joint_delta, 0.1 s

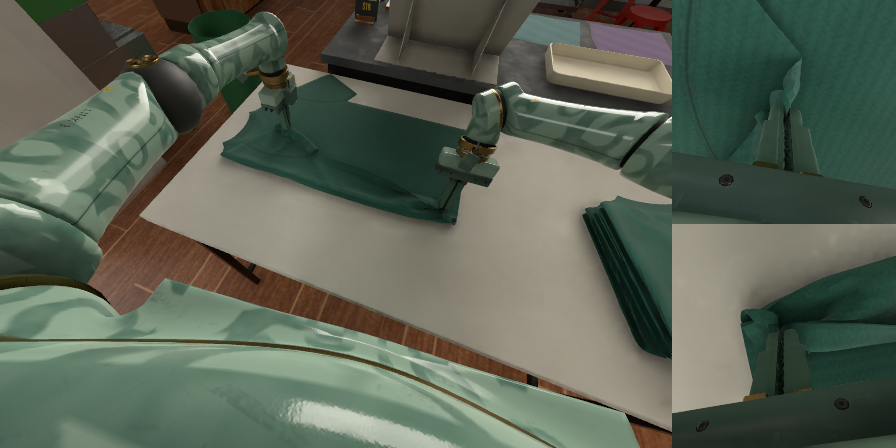R joints 96 23 -108 67 -101 103 -166, 514 -163 32, -39 4 -92, 10 99 0, 3. L joints 89 20 -85 29 114 -97 -57, 668 305 44, 0 -1 -100, 100 -10 0, 4. Torso joints 275. Base. Head 15 62. Camera 155 17 490, 45 12 -88, 26 -97 0

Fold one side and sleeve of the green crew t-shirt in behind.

R496498498494501500496497 L491484502468491515478496 E499500
